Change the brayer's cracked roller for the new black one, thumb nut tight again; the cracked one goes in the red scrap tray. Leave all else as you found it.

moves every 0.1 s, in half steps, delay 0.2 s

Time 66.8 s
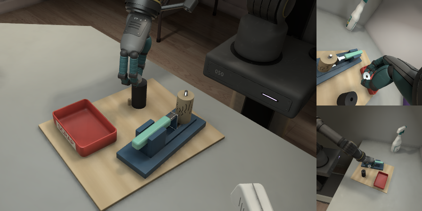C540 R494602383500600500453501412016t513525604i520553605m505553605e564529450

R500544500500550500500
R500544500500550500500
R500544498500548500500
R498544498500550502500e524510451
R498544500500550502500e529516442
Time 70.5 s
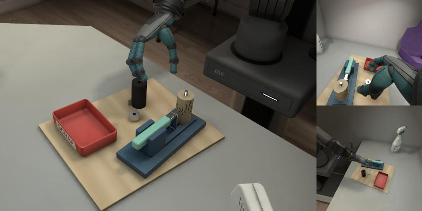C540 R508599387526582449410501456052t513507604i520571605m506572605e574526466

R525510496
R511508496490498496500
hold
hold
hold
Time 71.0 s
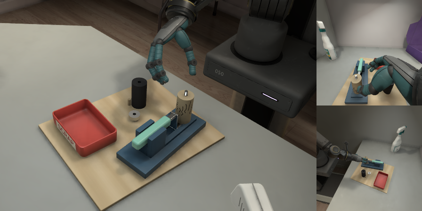C540 R514600386532573439412500453052t513507604i520571605m506572605e575526468

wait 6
R501508492
R507518483t500504500i500497500m500497500
R512530474t500506500i500494500m500495500
R515538466t500506500
R515538468t500501500i500499500m500498500
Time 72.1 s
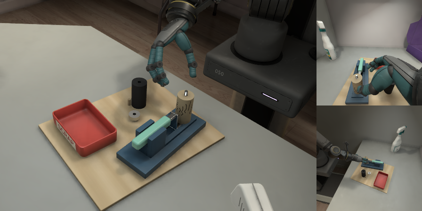C540 R515601384532573439412500453049t513509604i520570605m505570605e574526466

R512532474t500504500i500498500m500498500
R507520483t500501500m500498500
Rt500502500
Rt500506500i500496500m500496500
Rt500501500i500499500m500499500
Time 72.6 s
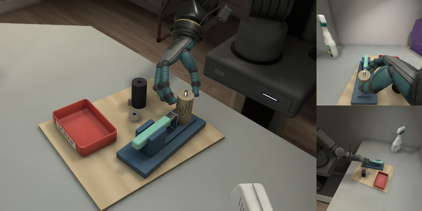C540 R518608379532573439412500453039t513514604i520565605m505566605e572526459

Rt500505500i500497500m500497500
R500500500t500503500i500496500m500496500
Rt500504500m500495500
Rt500504500i500496500m500495500
Rt500499500i500496500m500495500
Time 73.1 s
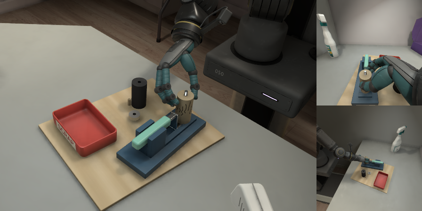C540 R518608379532573439412500453030t513518604i520561605m505561605e572526459

Rt500501500i500499500m500499500
R498500500t500506499i500499500m500499499
Rt501512497i500498499m500498498
Ri499497499m500496498
Rt501511498i499495499m500494499
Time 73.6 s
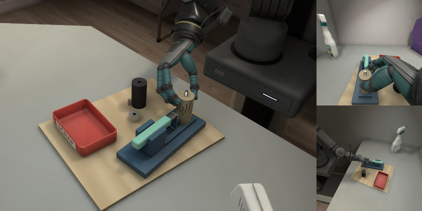C540 R518608379532573439412500453026t513520604i520559605m506559605e572526459

Ri499494499
hold
Rt500510498
hold
hold
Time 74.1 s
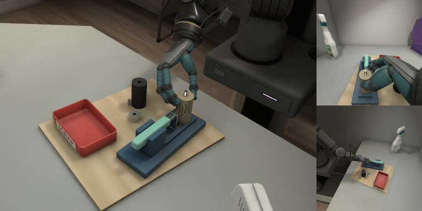C540 R518608379532573439412500453026t513520604i520559605m506558605e572526459

R498492500
R498484500
R500466500
R500452500
R500438500
R498432500
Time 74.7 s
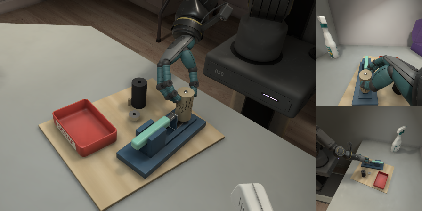C540 R518604379532573439412500453026t513520604i520559605m506558605e573526463

R498430500
R498434500
R498446502
R498462500
R498478500
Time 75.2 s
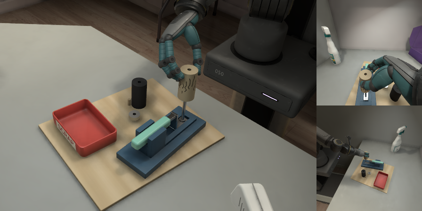C540 R518592379532573439412500453026t513520604i520559605m506558605e576526469

hold
hold
hold
hold
R486500498
R470500497500502498500
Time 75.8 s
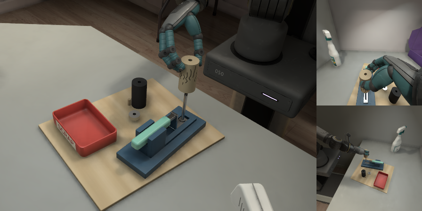C540 R518588379532573439412500453026t513520604i520559605m506558605e577526471

R438500492500504500500
R407500489500506500500
R381500485500508500500
R365504483500508500500t502511498
R359512484502508500500
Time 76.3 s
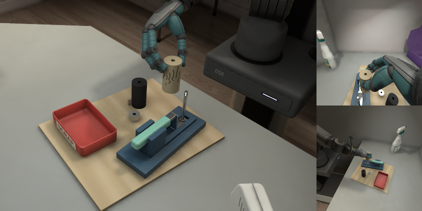C540 R508588378531573438411500455026t513520604i520559605m506558605e574526465

R359526484502508502500e429542388
R369548485502510502500
R383570486500510502500
R408590490500510502500
R436600492500508502500
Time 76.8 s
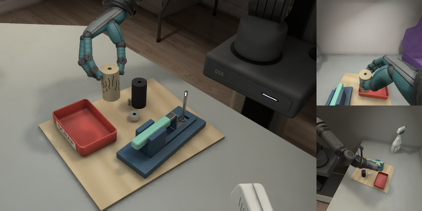C540 R480593374527574438408501460025t514520605i520559605m506558605e561531443

R462590498500508500500
R482570499
R494546501
R498530500t500508498i500496499m499496498
R500516500t500503500i500499500m500499500
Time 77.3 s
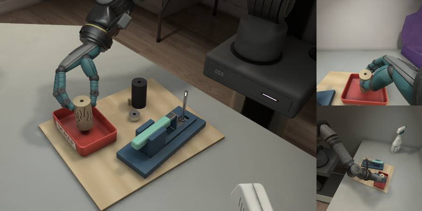C540 R470610373524574437407500464025t514520605i520559605m506558605e549541433

Rt500499500i500501500m500501500
Rt500499500i500501500m500501500
Rt500498500i500502500m500502500
Rt500498500i500503500m500503500
Rt500494500i500506500m500506500
Rt500490500i500511500m500510500
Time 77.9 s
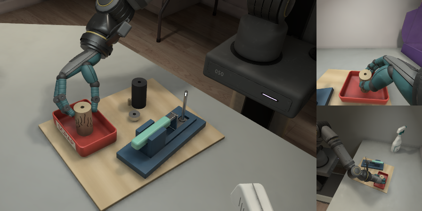C540 R470613373524574437406500465029t513518605i520560605m505560605e548542432

Rt500490500i500509500m500509500
hold
hold
Rt500499500
hold
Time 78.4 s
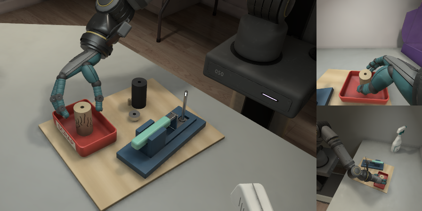C540 R470613373524574437406500465051t513508605i520571605m506571605e548542432

hold
R497492508
R495482517
R498464540
R508454562
R529452584498500500500
R554462595
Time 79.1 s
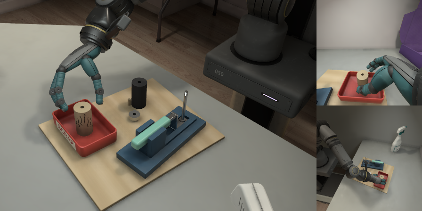C540 R469610376524574437406500465052t513506605i520572605m506571605e549541434

R576476599498500500500
R588486595
R592498585498500498500
R586506572
R567512549
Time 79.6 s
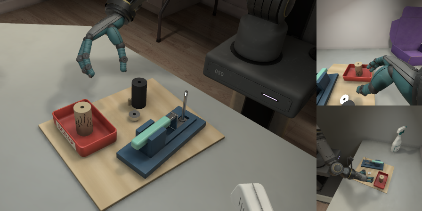C540 R483603397523573435406499466052t513506605i520572605m506571605e561529450

R549516526
R527514508
hold
hold
hold
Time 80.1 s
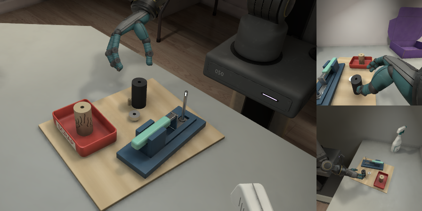C540 R493606403524572435406500466052t513506605i520572605m506571605e567527458

hold
R501508492
R504518485t500501500i500497500m500497500
R508530473t500503500i500495500m500495500
R511538465i500495500m500495500
R511538465t500503500i500495500m500496500
R511532471t499503500i500497500
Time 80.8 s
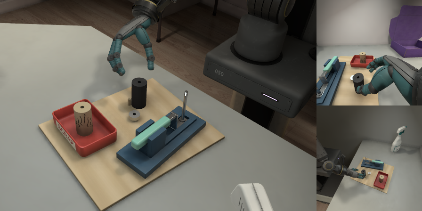C540 R494608401524572435406500465049t513507605i520569605m506569605e566527456

R507520481t499504500
hold
Ri500499500m500498500
Rt501506499i500496500m500495499
Rt500504500i500495500m500495500
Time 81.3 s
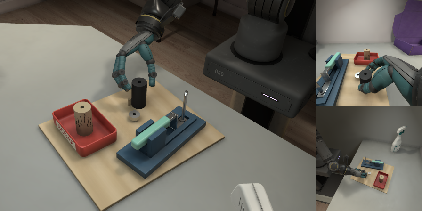C540 R496614396524572435406500465040t512512605i520565605m506565605e563528452

Rt500505500i500495500m500495500
Rt500504500i500495500m500495500
Rt500505500i500495500m500495500
Rt500501500i500495500m500499500
Rt500504499i500499499m500499499
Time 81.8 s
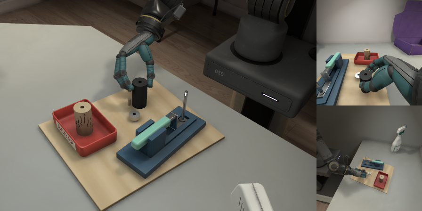C540 R496614396524572435406500465028t513518605i520558605m506558605e563528452

Rt501509498i500497499m500497499
Rt501514497i499495499m500494498
Ri499494499
Rt501513497i499493498m499493498
hold
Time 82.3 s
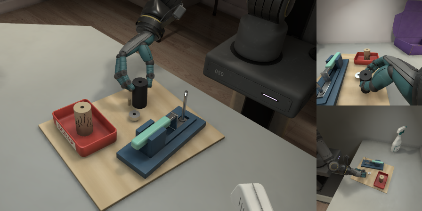C540 R496614396524572435406500465026t513519604i520558605m506558605e563528452

hold
R498488500
R498476500
R498456500
R500438500500498500500
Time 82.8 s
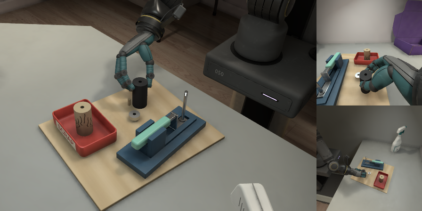C540 R496613395524572435406500465025t513519604i520557605m505557605e564528453

R505414497500494500500
R512396490500492500500
R528388478500490502500
R546394463502488502500
R569420446502488500500
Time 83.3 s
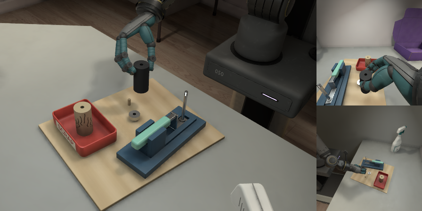C540 R497598395526572436407500463025t513519604i520557605m505557605e572526463

R585452432502488500500
R587480433502490500500
R578498439500492500500
R557510456500494500500
R537518471500494500500
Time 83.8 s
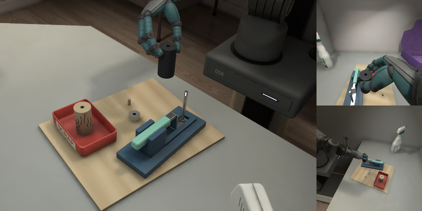C540 R512586383530573439410500456025t513519604i520557605m505557605e578526470

hold
R507510493
hold
hold
hold
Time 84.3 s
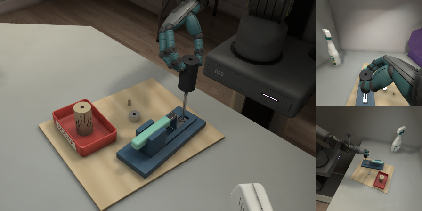C540 R518588379532574440412500453025t513519604i520557605m505557605e578526470

hold
R498500500
R498504498
R498506498
R498510498
R498510498498500500500
R498510498
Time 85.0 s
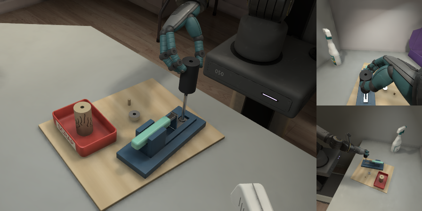C540 R518589378532574440412500453025t513519604i520557605m505557605e578526470

R498510500
R500510500
R500510500
hold
hold
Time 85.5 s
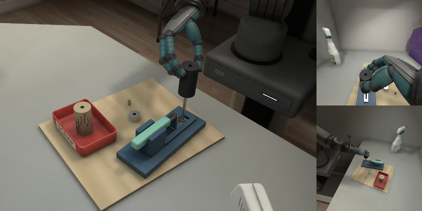C540 R518591378532573440412499453025t513519604i520557605m505557605e577526469

hold
hold
R498506500
R498516500
R498532500
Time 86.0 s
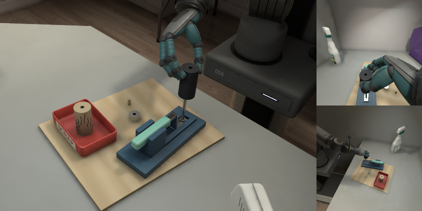C540 R518592378532573440412499453025t513519604i520557605m505557605e577526469

R498548500
R498558500
R500562500
R500556500
R498544500
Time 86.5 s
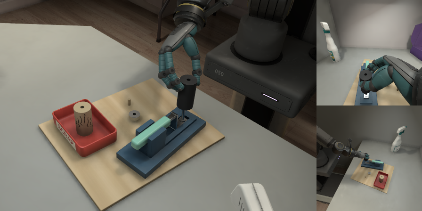C540 R518600378532573440412500453025t513519604i520557605m505557605e575526465

R498532500
R498522502t500510498i499495499m500495498
Rt500503500i500498500m500498500
R500506500t500499500i500501500m500501500
Rt500499500i500501500m500501500
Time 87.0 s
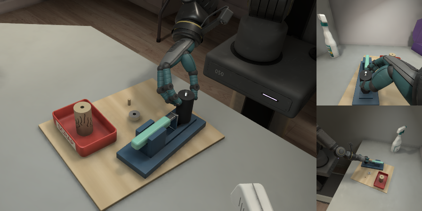C540 R518608378532573440412499453026t512519605i520557605m505557605e572526459

Rt500498500i500502500m500502500
Rt500498500i500503500m500503500
Rt500495500i500506500m500507500
Rt500493500i500509500m500509500
hold
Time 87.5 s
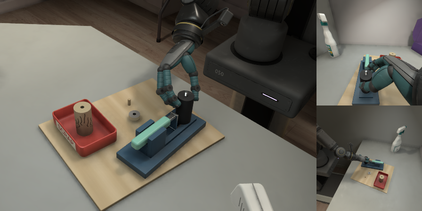C540 R518608378532573440412499453034t512515605i520562605m505562606e572526459

hold
hold
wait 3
R495490507
R490482515502498500500
R482470522507490507500
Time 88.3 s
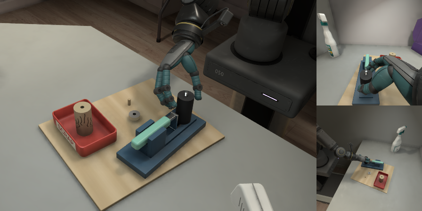C540 R518608378532573440412499453046t512510605i520569605m505569606e572526459

R478466523514482514500
R468466521519474521500
R461470518522470526500
R454480511524468526500
R451488504526468528500
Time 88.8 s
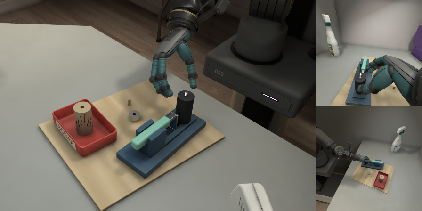C540 R515603382532578446416497446046t512510605i520569605m505569606e573526462

R447494500524468528500
R446498498524468528500
R448502494524468526500
R450508494524466526500
R455518493524466526500e476516446
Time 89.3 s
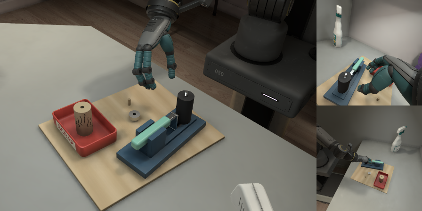C540 R504601384524592469433493426046t512510605i520569605m505569606e568527454

R460528494524468526500t500504500i500497500m500497500
R471538493524468528500i500499500m500498500
R479544495522468528500t501508499i500496500m500496499
R486550496520470525500t500501500i500499500m500499500
R492554497517476521500t500505499i500497499m500497499
